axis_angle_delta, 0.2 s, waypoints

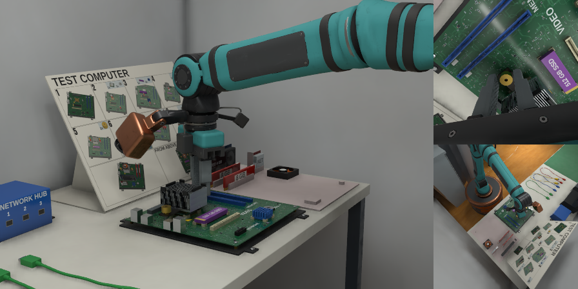R 765 224 46, 0 0 -100, -100 -3 0, 23. Camera -272 720 388, 87 -45 -22, -46 -89 -1

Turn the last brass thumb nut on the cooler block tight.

position: 0.0 0.0 0.0; rotation: 0.00 0.00 1.00 31.0
